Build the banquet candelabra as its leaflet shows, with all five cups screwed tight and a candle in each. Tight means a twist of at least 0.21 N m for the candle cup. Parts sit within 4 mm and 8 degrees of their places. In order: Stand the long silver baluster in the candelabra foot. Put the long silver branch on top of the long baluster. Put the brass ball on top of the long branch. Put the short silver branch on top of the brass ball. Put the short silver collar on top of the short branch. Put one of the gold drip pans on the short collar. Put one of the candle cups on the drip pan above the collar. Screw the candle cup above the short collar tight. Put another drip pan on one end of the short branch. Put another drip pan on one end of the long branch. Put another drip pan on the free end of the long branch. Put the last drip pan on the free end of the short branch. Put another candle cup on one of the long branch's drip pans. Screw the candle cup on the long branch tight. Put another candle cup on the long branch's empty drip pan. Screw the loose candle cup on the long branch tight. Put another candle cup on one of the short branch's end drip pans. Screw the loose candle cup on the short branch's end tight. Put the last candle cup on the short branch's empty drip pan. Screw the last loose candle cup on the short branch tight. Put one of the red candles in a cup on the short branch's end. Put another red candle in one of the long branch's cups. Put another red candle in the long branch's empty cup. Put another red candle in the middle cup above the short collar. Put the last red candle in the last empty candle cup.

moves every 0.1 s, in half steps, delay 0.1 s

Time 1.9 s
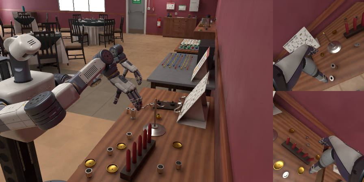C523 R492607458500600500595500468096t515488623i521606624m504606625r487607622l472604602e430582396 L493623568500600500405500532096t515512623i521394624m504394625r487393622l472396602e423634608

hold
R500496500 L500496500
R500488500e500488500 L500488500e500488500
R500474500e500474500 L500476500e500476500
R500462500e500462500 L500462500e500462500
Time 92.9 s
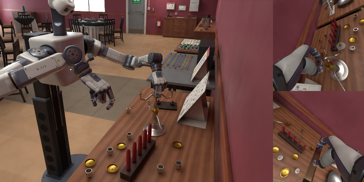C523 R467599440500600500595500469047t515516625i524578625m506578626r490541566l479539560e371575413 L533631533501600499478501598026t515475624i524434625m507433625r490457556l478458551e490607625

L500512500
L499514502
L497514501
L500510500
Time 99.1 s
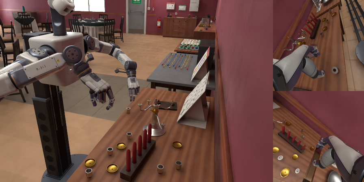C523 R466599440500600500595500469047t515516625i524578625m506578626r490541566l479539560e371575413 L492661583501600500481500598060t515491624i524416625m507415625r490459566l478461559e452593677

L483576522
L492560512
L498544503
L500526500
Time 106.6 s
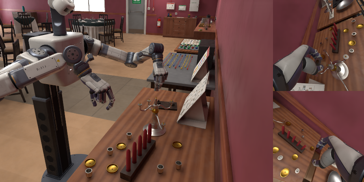C523 R466599440500600500595500469047t515516625i524578625m506578626r490541566l479539560e371575413 L533617533500600500481500598017t515472625i524440626m506439626r490457556l478458551e494601621

L499506502
hold
hold
L500512500
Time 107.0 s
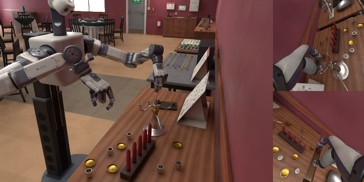C523 R466599440500600500595500469047t515516625i524578625m506578626r490541566l479539560e371575413 L533617533500600500481500598017t515472625i524440626m506439626r490457556l478458551e493602622

L500526500e496508507
L500536500e494510508
L501536498
L498532499
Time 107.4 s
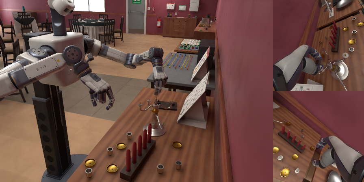C523 R466599440500600500595500468047t515516625i524578625m506578626r490541566l479539560e371575413 L533624533500600500481500598017t515472625i524440626m506439626r490457556l478458551e492604623

L498524499
L500516500
L500514500
L500516500
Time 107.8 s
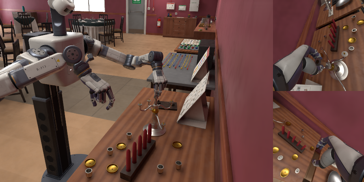C523 R466599440500600500595500469047t515516625i524578625m506578626r490541566l479539560e371575413 L533628533500600500481500598017t515472625i524440626m506439626r490457556l478458551e491606623

L500516500
L500514500
L500512500
L500508500
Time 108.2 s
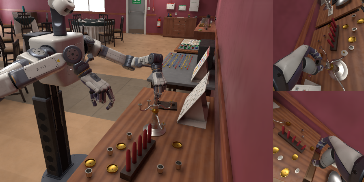C523 R466599440500600500595500469047t515516625i524578625m506578626r490541566l479539560e371575413 L533631533500600500481500598017t515472625i524440626m506439626r490457556l478458551e491607624

hold
hold
hold
L498510499
L498522499
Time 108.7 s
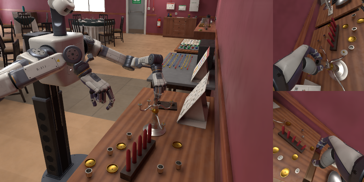C523 R466599440500600500595500469047t515516625i524578625m506578626r490541566l479539560e371575413 L533632533500600500481500598017t515472625i524440626m506439626r490457556l478458551e490608624

L500532500
L502532501
L500524500
L500516500t501489497i499505498m500506497
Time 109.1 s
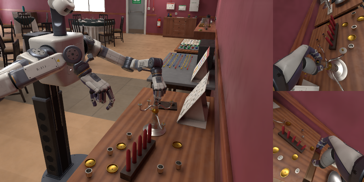C523 R466599440500600500595500469047t515516625i524578625m506578626r490541566l479539560e371575413 L533639533500600500481500598017t515472625i524440626m506439626r490457556l478458551e489610624

Lt500496499i500502499m500502499
Lt500501500i500499500m500499500
Lt500503500i500496500m500497500
Lt500505500i500495500m500495500
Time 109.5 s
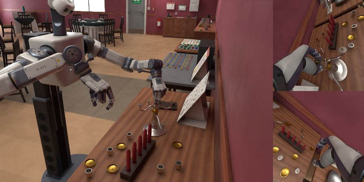C523 R466599440500600500595500469047t515516625i524578625m506578626r490541566l479539560e371575413 L533639533500600500481500598021t515474625i524438625m506437626r490457556l478458551e489611624

Lt500516500i500482500m500482500r500500503l501502504
Li500481500m500482500r500501504l500501503
Lt500510500r500502507l501502506
Lr500501504l500501503
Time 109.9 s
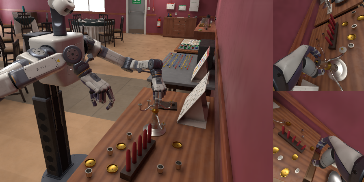C523 R466599440500600500595500469047t515516625i524578625m506578626r490541566l479539560e371575413 L533639533500600500481500598054t515488625i524419625m506419626r490459560l478460555e489611624

Lr500499503l500500503
Lt500499500r500500502l500500502
hold
L500498500r500500502
L500486500r500500502l501500501
L500468500
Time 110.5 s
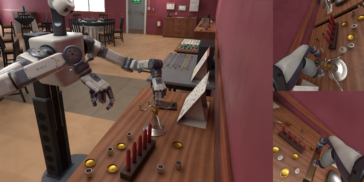C523 R466599440500600500595500469047t515516625i524578625m506578626r490541566l479539560e371575413 L533639533500600500481500598055t515488625i524418625m506418626r490459565l478461558e489610624

L500450500r500501501
L499438502
L497426515500496500500
L492422533500492500500
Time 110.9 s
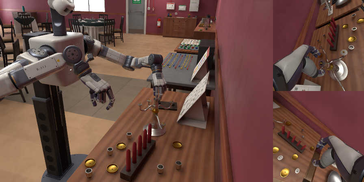C523 R466599440500600500595500469047t515516625i524578625m506578626r490541566l479539560e371575413 L532628533500600500480500598055t515488625i524418625m506418626r490460566l479461559e491606624

L488426562500488500500
L484434583500484500500
L483444599502480501500
L481454605501476503500
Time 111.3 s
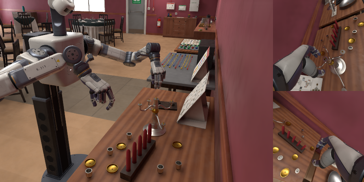C523 R466599440500600500595500469047t515516625i524578625m506578626r490541566l479539560e371575413 L530613547501600500471501596055t515488625i524418625m506418626r490460566l479461559e489600637

L479462608499474502500
L478470610500472500500
L478474610502470501500e440460597
L479476611502468501500
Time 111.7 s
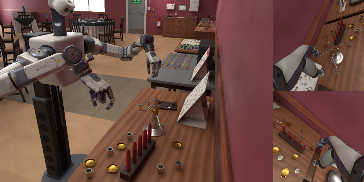C523 R466599440500600500595500469047t515516625i524578625m506578626r490541566l479539560e371575413 L525606570501600500453501588055t515488625i524418625m506418626r490460566l479461559e478594658

L479480611501472503500
L478484613499474502500
L478486613500478500500
L479488608502482501500
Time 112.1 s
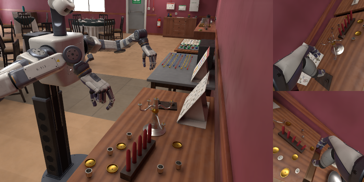C523 R467599440500600500595500469047t515516625i524578625m506578626r490541566l479539560e371575413 L521602593500600499436501576055t515488625i524418625m506418626r490460566l479461559e458580677

L481488593502486501500
L485490577500490500500
L490494558500494500500
L493498543500496500500
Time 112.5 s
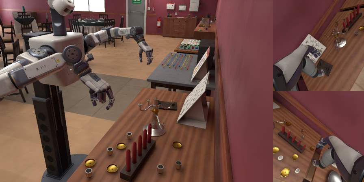C523 R466599440500600500595500469047t515516625i524578625m506578626r490541566l479539560e371575413 L517599612500600500429500570055t515488625i524418625m506418626r490460566l479461559e439555684

L496500524
hold
hold
hold
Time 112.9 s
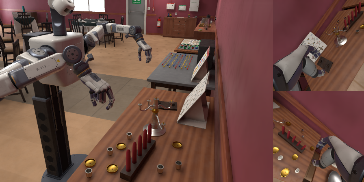C523 R466599440500600500595500469047t515516625i524578625m506578626r490541566l479539560e371575413 L516599616500600500428500569055t515488625i524418625m506418626r490460566l479461559e436552685

hold
hold
B500500503
B500500513
B500500528
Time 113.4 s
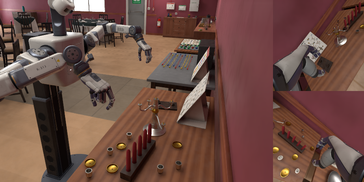C523 R467599440500600500595500469047t515516625i524578625m506578626r490541566l479539560e373575412 L516599617500600500428500569055t515488625i524418625m506418626r490460566l479461559e434553685

B500500542
B500500553
B500500563
B500500570
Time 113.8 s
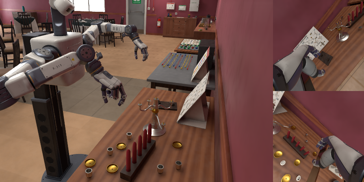C523 R482599453500600500598500482047t515516625i524578625m506578626r490541566l479539560e396575413 L506599634500600500419500558055t515488625i524418625m506418626r490460566l479461559e413553692

B500500573
B500500573
B500500568
L500500500 B500500562
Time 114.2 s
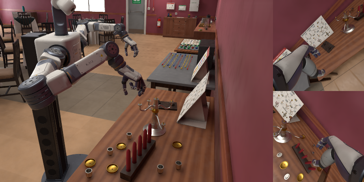C523 R502599478500600500600500504047t515516625i524578625m506578626r490541566l479539560e427575419 L486599660500600500408500539055t515488625i524418625m506418626r490460566l479461559e383552695

B500500553
B500500542
B500500528
B500500514
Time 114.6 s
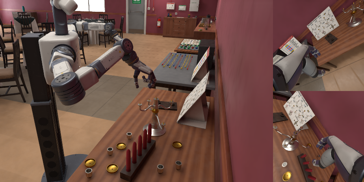C523 R513599497500600500598500519047t515516625i524578625m506578626r490541566l479539560e444575426 L469599674500600500403500525055t515488625i524418625m506418626r490460566l479461559e364553694

hold
hold
hold
hold
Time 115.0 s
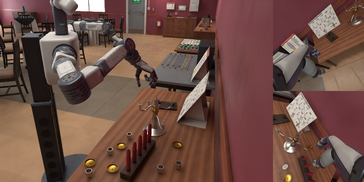C523 R513599498500600500598500520047t515516625i524578625m506578626r490541566l479539560e445575427 L468599675500600500403500524055t515488625i524418625m506418626r490460566l479461559e364553694

hold
R507494500
R518490498
R534500496500498500500
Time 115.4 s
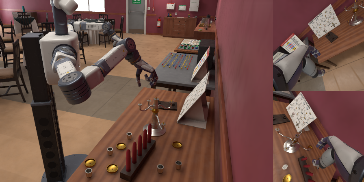C523 R515598498500600500598500520047t515516625i524578625m506578626r490541566l479539560e446575427 L468599675500600500403500524055t515488625i524418625m506418626r490460566l479461559e364553694

R548516496
R561536495500496500500
R571552494t500494500i500506500m500506500
R574566494500496500500t500482500i500518500m500517500
